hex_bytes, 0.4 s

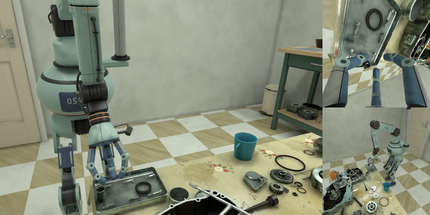R -137 401 514, 26 83 -49, 15 -54 -83, 40, tips 0 -28 147, 24 14 147, -24 14 147. Camera 474, 0 36 93, 100 0 0

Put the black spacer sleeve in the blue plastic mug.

68B7E67B28B6782731B88800800800800800800800800800
